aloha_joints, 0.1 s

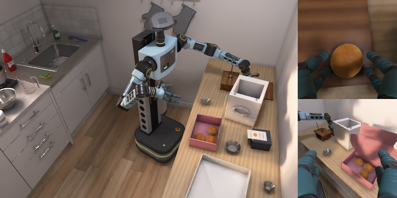R joints -13 44 54 129 -65 89 -125, 366 -307 362, 52 77 -37, 84 -55 4, 112, tips 19 -66 131, 19 66 131, -19 66 131, -19 -66 131. L joints 56 44 -56 55 57 -62 111, 644 421 45, 38 8 -92, 22 -98 0, 70, tips 18 43 131, 19 -43 131, -19 -43 131, -19 42 131. Torso joints 672. Base. Camera 995 -1257 1306, -50 57 -65, 79 61 -7
[0.979, 0.761, -0.975, 0.965, 1.003, -1.081, 1.930, 0.63, 0.018, 0.043, 0.131, 0.019, -0.043, 0.131, -0.019, -0.043, 0.131, -0.019, 0.042, 0.131, -0.219, 0.762, 0.950, 2.248, -1.128, 1.548, -2.186, 1.00, 0.019, -0.066, 0.131, 0.019, 0.066, 0.131, -0.019, 0.066, 0.131, -0.019, -0.066, 0.131, 0.672, 0.000, 0.000, 0.000]

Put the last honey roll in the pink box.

[0.979, 0.728, -0.977, 0.904, 0.997, -1.051, 1.907, 0.64, 0.018, 0.044, 0.131, 0.019, -0.044, 0.131, -0.019, -0.044, 0.131, -0.019, 0.044, 0.131, -0.219, 0.762, 0.950, 2.248, -1.128, 1.548, -2.186, 1.00, 0.019, -0.066, 0.131, 0.019, 0.066, 0.131, -0.019, 0.066, 0.131, -0.019, -0.066, 0.131, 0.672, 0.000, 0.000, 0.000]
